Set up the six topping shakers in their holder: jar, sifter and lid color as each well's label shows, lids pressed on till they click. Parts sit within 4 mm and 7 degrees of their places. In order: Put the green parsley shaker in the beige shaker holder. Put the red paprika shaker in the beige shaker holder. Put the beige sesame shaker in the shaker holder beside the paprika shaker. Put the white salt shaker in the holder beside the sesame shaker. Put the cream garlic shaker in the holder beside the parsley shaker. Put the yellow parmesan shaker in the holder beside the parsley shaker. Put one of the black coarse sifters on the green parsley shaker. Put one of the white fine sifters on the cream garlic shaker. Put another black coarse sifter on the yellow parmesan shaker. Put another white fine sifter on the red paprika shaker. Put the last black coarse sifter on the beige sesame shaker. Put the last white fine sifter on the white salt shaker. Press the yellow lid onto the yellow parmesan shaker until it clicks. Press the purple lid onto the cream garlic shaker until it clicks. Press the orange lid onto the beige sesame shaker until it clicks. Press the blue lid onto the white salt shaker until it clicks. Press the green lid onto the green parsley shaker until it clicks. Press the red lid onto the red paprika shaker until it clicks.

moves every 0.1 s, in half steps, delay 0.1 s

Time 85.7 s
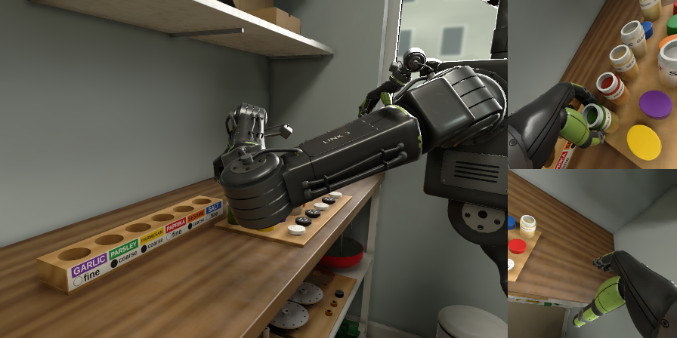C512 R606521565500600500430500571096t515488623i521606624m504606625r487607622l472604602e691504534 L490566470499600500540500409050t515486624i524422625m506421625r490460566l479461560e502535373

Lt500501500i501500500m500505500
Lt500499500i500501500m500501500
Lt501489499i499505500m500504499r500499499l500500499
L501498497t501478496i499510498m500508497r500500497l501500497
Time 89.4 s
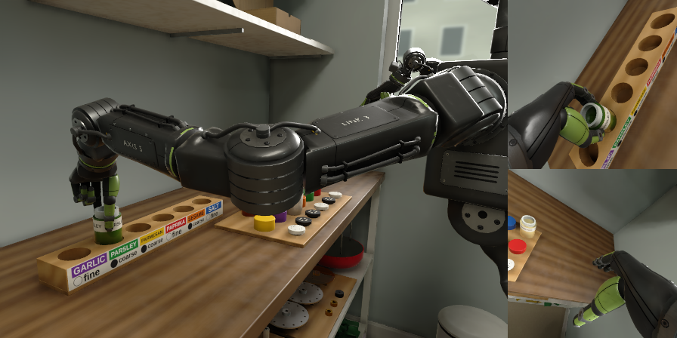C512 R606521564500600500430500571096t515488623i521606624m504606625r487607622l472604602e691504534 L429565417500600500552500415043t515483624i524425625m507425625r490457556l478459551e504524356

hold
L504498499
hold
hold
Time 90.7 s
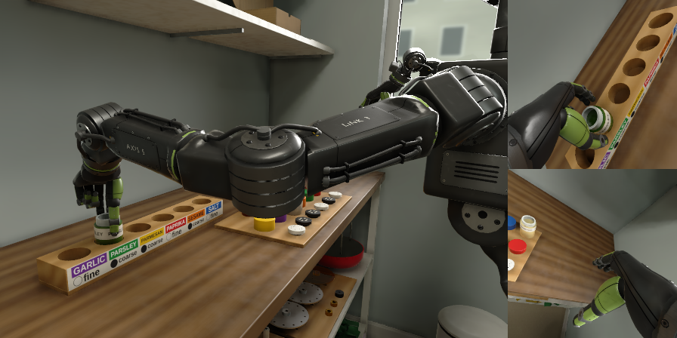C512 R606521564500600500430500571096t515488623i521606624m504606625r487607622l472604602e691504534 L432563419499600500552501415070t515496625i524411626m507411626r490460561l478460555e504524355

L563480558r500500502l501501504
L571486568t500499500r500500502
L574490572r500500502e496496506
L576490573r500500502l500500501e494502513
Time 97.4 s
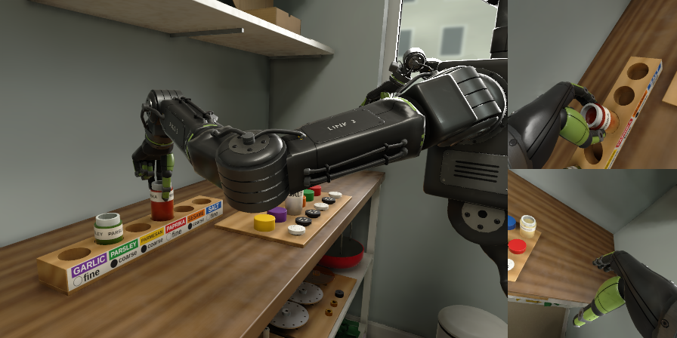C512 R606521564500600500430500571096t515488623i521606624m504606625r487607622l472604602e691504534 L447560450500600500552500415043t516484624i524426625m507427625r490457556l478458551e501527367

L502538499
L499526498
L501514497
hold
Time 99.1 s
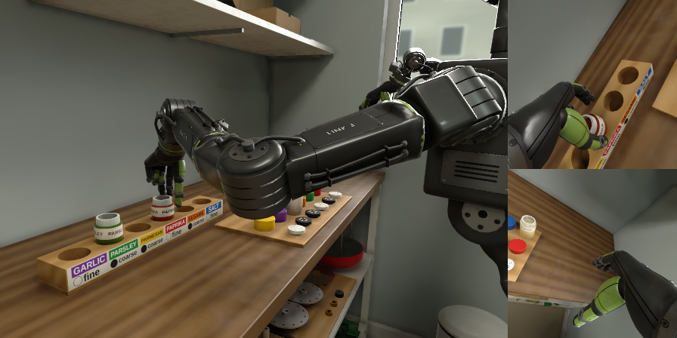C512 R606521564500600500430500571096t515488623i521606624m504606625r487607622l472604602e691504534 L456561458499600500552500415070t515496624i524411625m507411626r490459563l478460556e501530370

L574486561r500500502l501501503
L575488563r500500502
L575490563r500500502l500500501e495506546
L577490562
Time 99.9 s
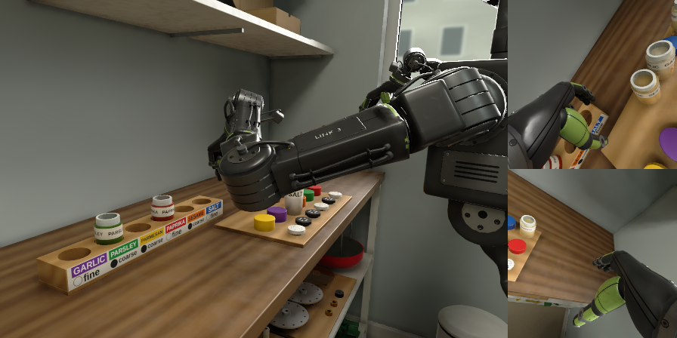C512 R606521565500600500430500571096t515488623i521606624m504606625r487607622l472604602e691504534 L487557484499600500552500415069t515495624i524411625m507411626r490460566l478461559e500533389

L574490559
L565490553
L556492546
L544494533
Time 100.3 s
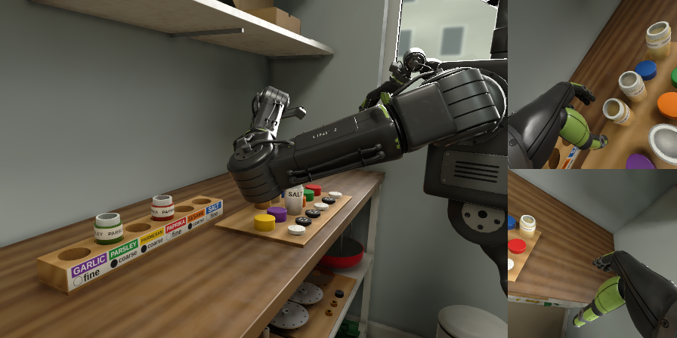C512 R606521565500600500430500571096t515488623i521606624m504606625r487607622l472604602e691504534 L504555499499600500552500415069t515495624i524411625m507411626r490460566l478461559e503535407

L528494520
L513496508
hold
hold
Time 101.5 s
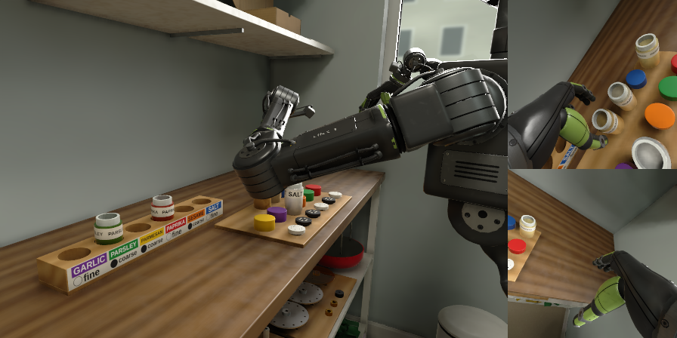C512 R606521565500600500430500571096t515488623i521606624m504606625r487607622l472604602e691504534 L507555502499600500552500415069t515495624i524411625m507411626r490460566l478461559e504535411

hold
L501516496500502500500t500495500i500506500m500505500
L501534496e500510489
L499540496499502498500i500506500m500505500
L499536496t500496500i500505500m500505500
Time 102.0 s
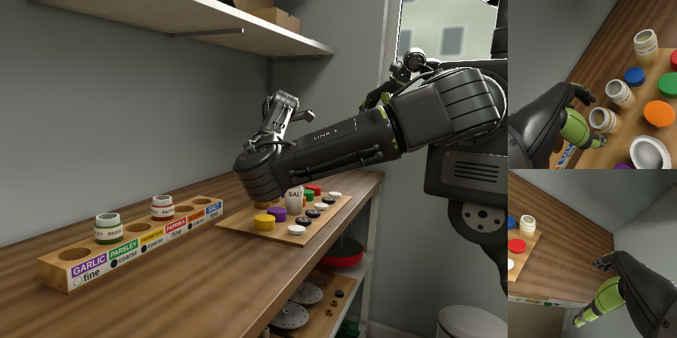C512 R606521565500600500430500571096t515488623i521606624m504606625r487607622l472604602e691504534 L507559502499600500551500414062t515492624i524416625m507414626r490460566l478461559e504536409

L501528497t500496500i500505500m500505500
L501520497t500496500i500505500m500505500
L499508498t500496500i500505500m500505500
Lt500496500i500505500m500506500
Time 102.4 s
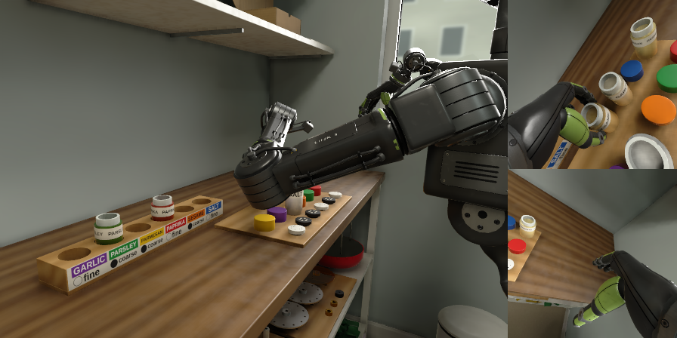C512 R606521565500600500430500571096t515488623i521606624m504606625r487607622l472604602e691504534 L507566502500600500551499414051t515487624i524422625m507421626r490460566l478461559e505539408

Lt500496500i500499500m500506500
Lt500501500m500503500
Lt500490499i499505500m499504499r500500499
L501496497t501480497i499511499m499508497r500500497l501499498
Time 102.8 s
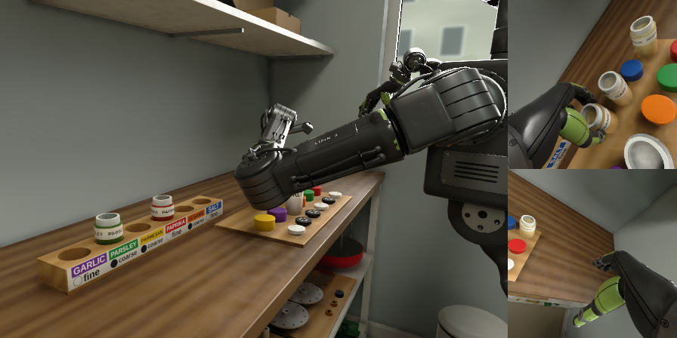C512 R606521565500600500430500571096t515488623i521606624m504606625r487607622l472604602e691504534 L507566502500600500551500414047t515486625i524423625m507425626r490460566l478461559e505539408

L501480496t501472494i499514498m499512496
L495460493r500500497l501499497
L474450481t502473494i499514497m500514496r500500497
L455452467l500500498
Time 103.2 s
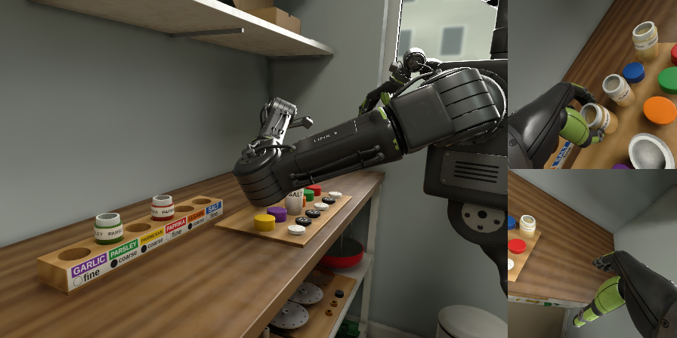C512 R606521565500600500430500571096t515488623i521606624m504606625r487607622l472604602e691504534 L505560500500600500551500414043t515484624i524425626m506425625r490460562l479460556e504536407

L435464453i498514497r500500497l500500498
L423476444
L421486443r500499497l500499498
L420490441500498500500
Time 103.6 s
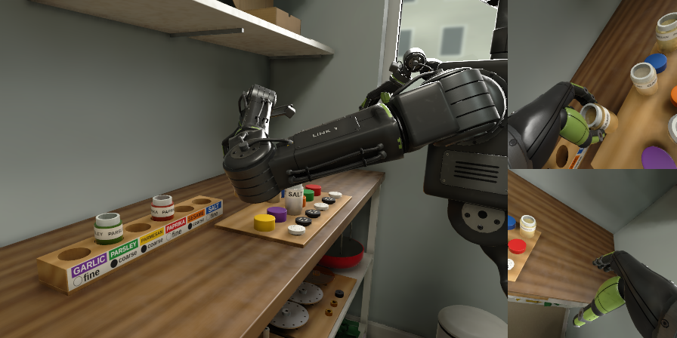C512 R606521565500600500430500571096t515488623i521606624m504606625r487607622l472604602e691504534 L489554489500600500551500414043t515484624i524425625m506426625r490460559l479460554e500533396

L421490443r500499498l500499498
L421492443e493482450
L421492443
L426492445r500499499l500499499
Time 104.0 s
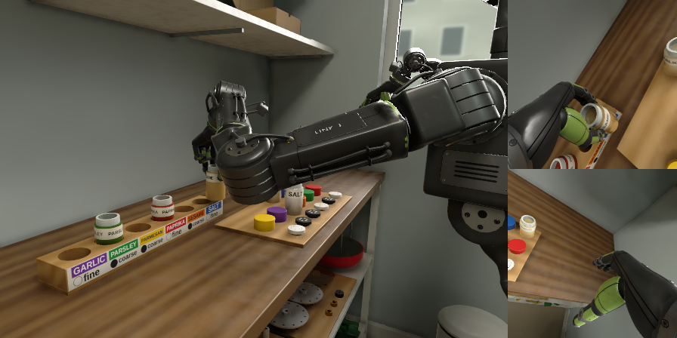C512 R606521565500600500430500571096t515488623i521606624m504606625r487607622l472604602e691504534 L471553477500600499551499414043t515484624i524425625m506426625r490459557l478459552e499529385

L432496450501498502500
L440498455
L456500467r500499499
L473502478
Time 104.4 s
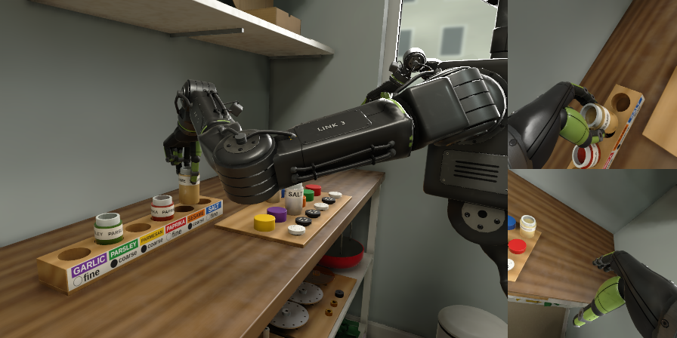C512 R606521564500600500430500571096t515488623i521606624m504606625r487607622l472604602e691504534 L459553468500600500552500415043t515484624i524425625m506426625r490458556l478458551e499528381

L488502489
hold
hold
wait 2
L502496499
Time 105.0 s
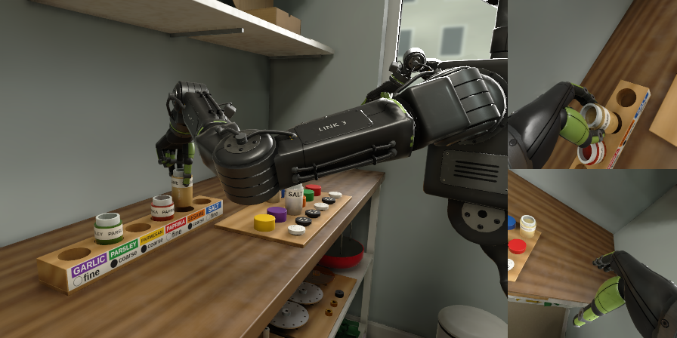C512 R606521565500600500430500571096t515488623i521606624m504606625r487607622l472604602e691504534 L456554466500600500552500415043t515484624i524425625m506426625r490458556l478458551e499528379

hold
L504496499
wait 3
L502504499
L502512499
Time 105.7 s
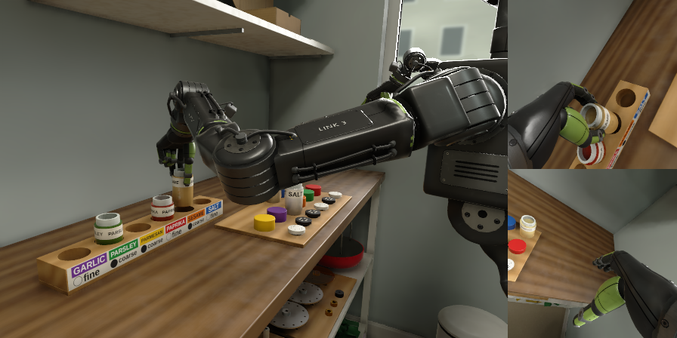C512 R606521565500600500430500571096t515488623i521606624m504606625r487607622l472604602e691504534 L457554466500600500552500415043t515484624i524425625m506426625r490458556l478458551e499528379

L504518499
L504522499
L501532497
L499540498
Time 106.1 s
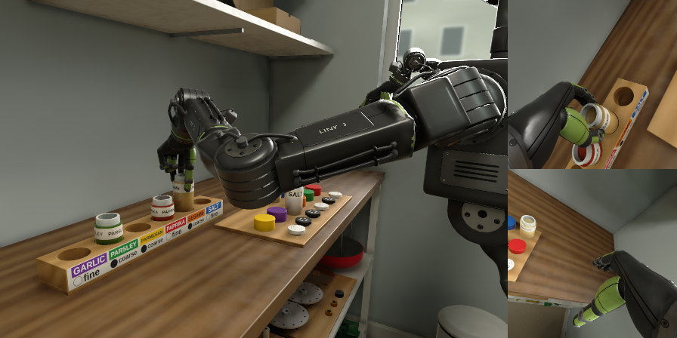C512 R606521565500600500430500571096t515488623i521606624m504606625r487607622l472604602e691504534 L457559467500600500552500415043t515484624i524425625m506426625r490458556l478458551e500530378

L502540499
L502528499
L501512497
L501500497
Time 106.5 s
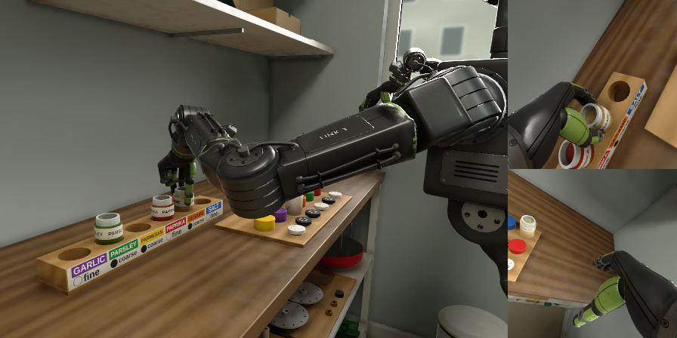C512 R606521565500600500430500571096t515488623i521606624m504606625r487607622l472604602e691504534 L457567467500600500552500415043t515484624i524425625m506426625r490458556l478458551e501533378

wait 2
Lt501486498i499507499m500507498
Lt501500500i500501500m500501500
Lt500502500i500498500m500498500
L502496499t500504500i500496500m500496500
L502492499t500509500i500489500m500488500r500501502l500501501
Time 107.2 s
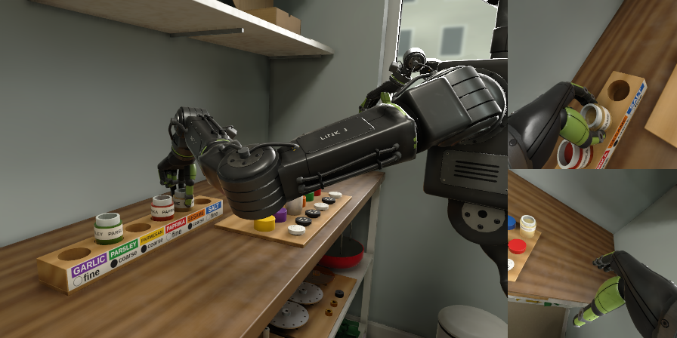C512 R606521565500600500430500571096t515488623i521606624m504606625r487607622l472604602e691504534 L457567466500600500552500415048t515487625i524424625m506424626r490458556l478458551e501533378

L502486499t500511500i500487500m500486500r500503503l501502505
L506472498t500507500i500491500m500490500r500502506l500501503
L513458502t500502500m500497500l501501505
L535452509r500500503l501501504
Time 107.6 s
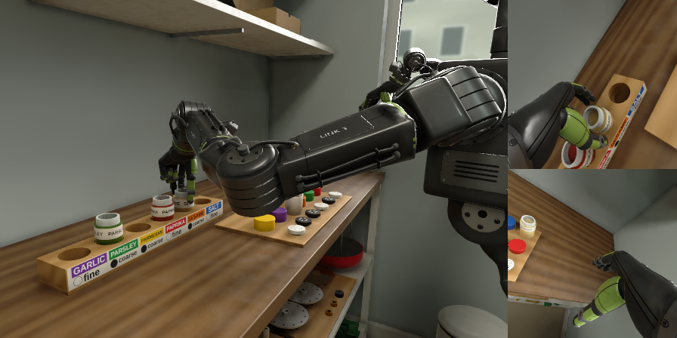C512 R606521565500600500430500571096t515488623i521606624m504606625r487607622l472604602e691504534 L458562467500600500552500415070t515496625i524411626m506411626r490460561l478460555e500532378

L558454516t500499500r500500502
L577464522r500500502l500500502
L588480528r500500502l500500502e498498511
L593492531r500500502
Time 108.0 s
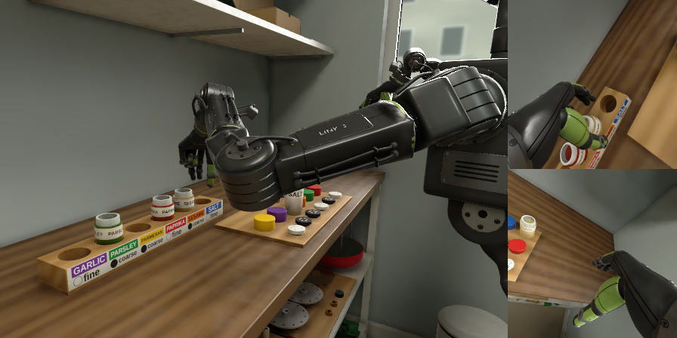C512 R606521564500600500430500571096t515488623i521606624m504606625r487607622l472604602e691504534 L474554472499600500552500415069t515496625i524411626m506411626r490460564l479461559e499530380

L595498528r500500502
L595500528
L595502528
L595502528
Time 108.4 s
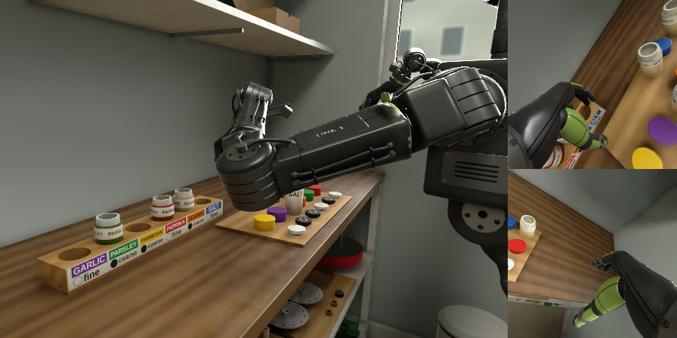C512 R606521565500600500430500571096t515488623i521606624m504606625r487607622l472604602e691504534 L495554479499600500552500415069t515496625i524411626m506411626r490460566l479461560e500533386

L595502528
L595500528
L592500527
L583500526
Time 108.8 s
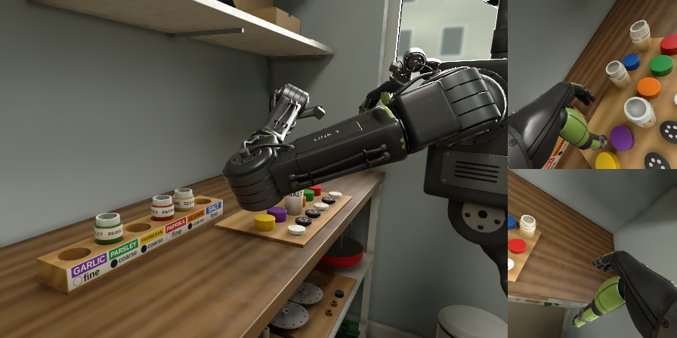C512 R606521565500600500430500571096t515488623i521606624m504606625r487607622l472604602e691504534 L513554485499600500552500415069t515496625i524411626m506411626r490460566l479461560e501536395

L573500521
L554500515
L537498508
L518498502
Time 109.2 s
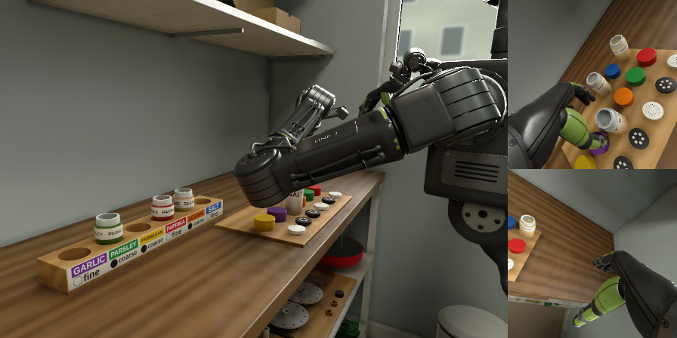C512 R606521565500600500430500571096t515488623i521606624m504606625r487607622l472604602e691504534 L528555490499600500552500415069t515496625i524411626m506411626r490460566l479461560e505538408

hold
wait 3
L499498496
hold
L499500496
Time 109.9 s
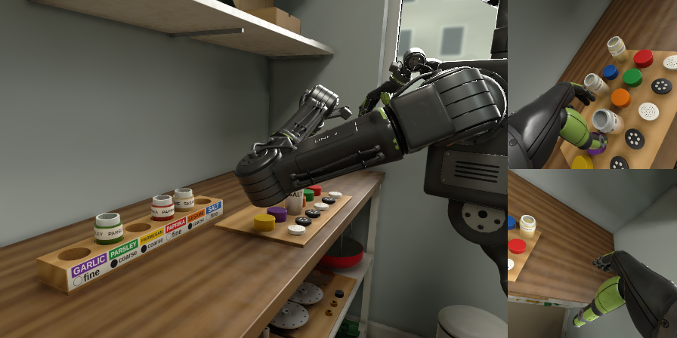C512 R606521565500600500430500571096t515488623i521606624m504606625r487607622l472604602e691504534 L529555490500600500552500415069t515496625i524411626m506411626r490460566l479461560e505538409

hold
hold
hold
L499516498t500496500i500504500m500505500
L499534496502502499500e504512486
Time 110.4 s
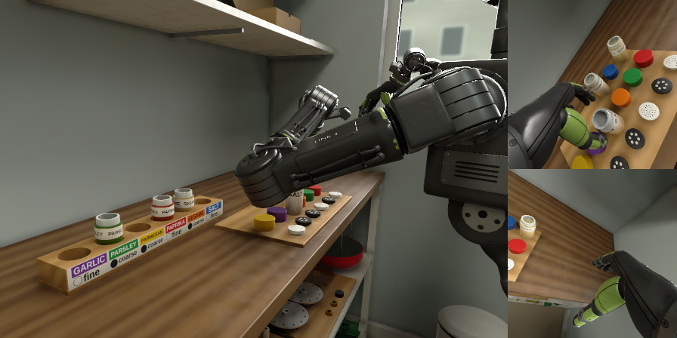C512 R606521565500600500430500571096t515488623i521606624m504606625r487607622l472604602e691504534 L529555490499600500552500415069t515495625i524411626m506411626r490460566l479461560e506539408

L501540496t500496500i500504500m500505500e502514480
L501536496t500496500i500504500m500505500
L499530498t500496500i500505500m500505500
L499520498t500496500m500506500
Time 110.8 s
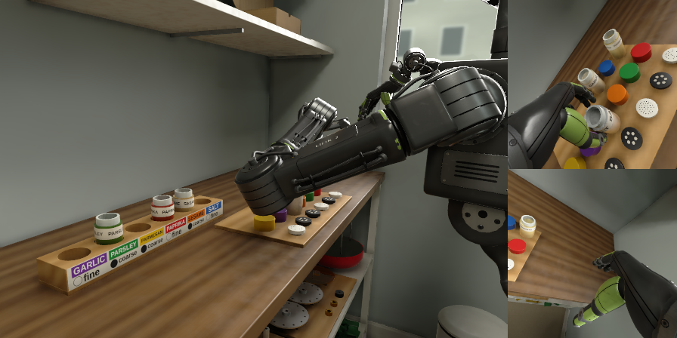C512 R606521565500600500430500571096t515488623i521606624m504606625r487607622l472604602e691504534 L529563490500600500551500414059t515491625i524416626m506417626r490460566l479461560e506542405

L501508497t500496500i500505500m500506500
Lt500496500i500505500m500506500
Lt500496500i500505500m500503500
Lt500496500i500506500m500500499
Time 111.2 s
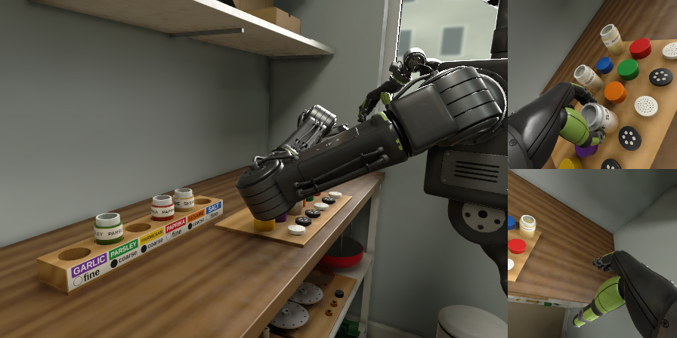C512 R606521565500600500430500571096t515488623i521606624m504606625r487607622l472604602e691504534 L529566490500600500551500414048t515486625i524422626m506424626r490460566l479461560e506543404

Lt500500499i500501500m500502499
L499494496t501490499i499505499m500507498r500500499l500500499
L499480496t502480497i499509498m500511497r500500497l500500497
L492462496t502472494i499513497m500513496l501500497
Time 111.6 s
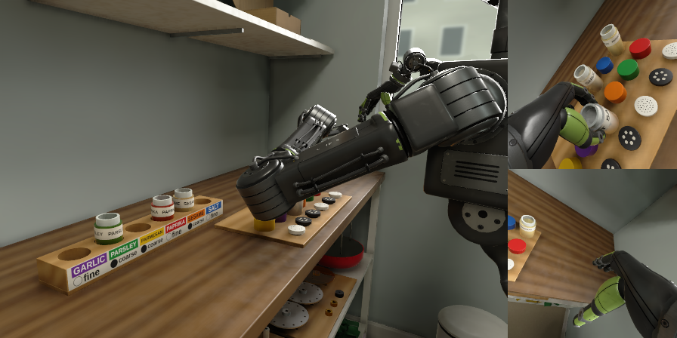C512 R606521565500600500430500571096t515488623i521606624m504606625r487607622l472604602e691504534 L528565490500600500551500414045t515486624i524425625m506426625r490460565l479461559e506542404

L466456495r500500497
L437458490t502473494i498513497m500514496r500500497l501499498
L418470489l500500498
L406480486r500500497l500500498
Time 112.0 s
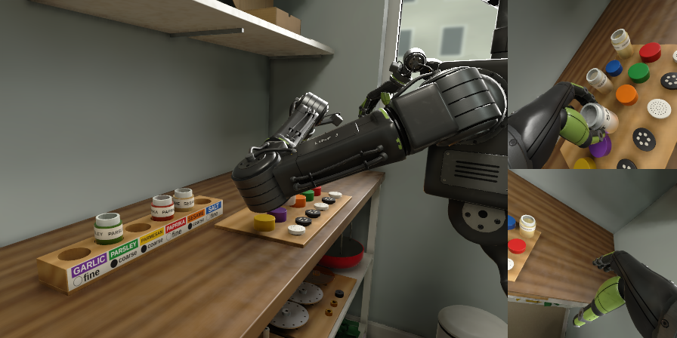C512 R606521565500600500430500571096t515488623i521606624m504606625r487607622l472604602e691504534 L521558489500600500551500414043t515484624i524425625m506426625r490460562l479460557e504538402

L400484486500498500500r500500497l500500498
L402486488
L404488487t501473494r500499498l500499498
L404488487
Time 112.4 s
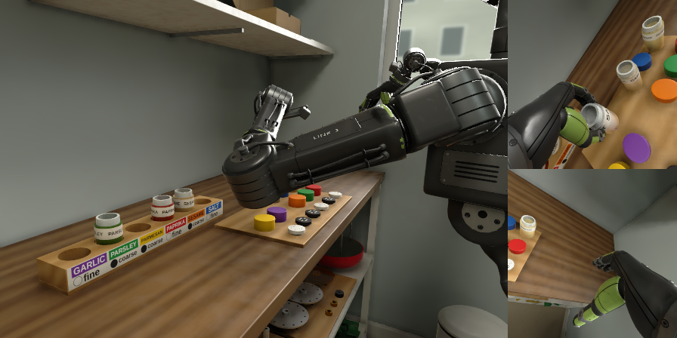C512 R606521565500600500430500571096t515488623i521606624m504606625r487607622l472604602e691504534 L497555487500600500552500415043t515484624i524426625m506427625r491460559l479460554e500533394

L404490487
L406490486r499499499l500499498
L415492487
L426494490
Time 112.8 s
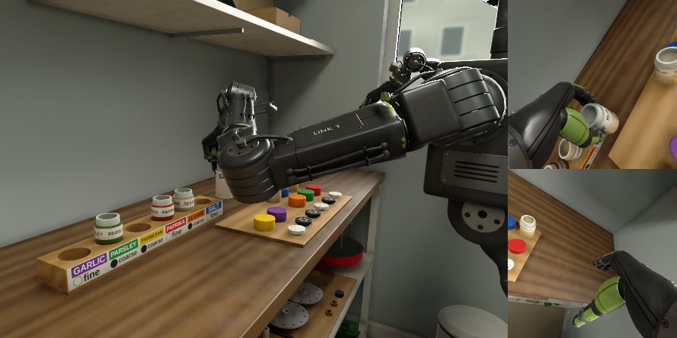C512 R606521565500600500430500571096t515488623i521606624m504606625r487607622l472604602e691504534 L476553484500600500552500415043t515484624i524426625m506427625r490459557l479459552e499530392

L446500491r500499499
L464502494
L484500497
hold
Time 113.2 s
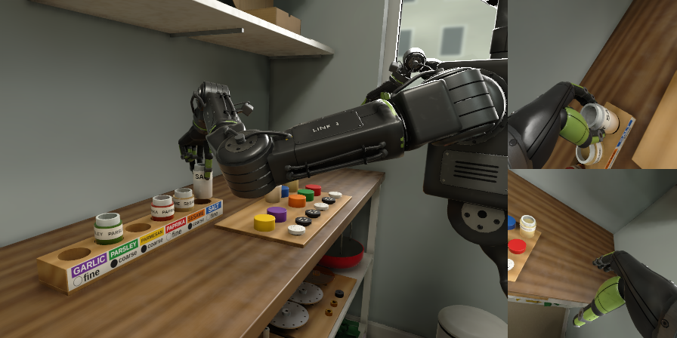C512 R606521565500600500430500571096t515488623i521606624m504606625r487607622l472604602e691504534 L465554483500600500552500415043t515484624i524426625m506427625r490458556l478458551e499529393

hold
hold
hold
hold
L501504497e499496496
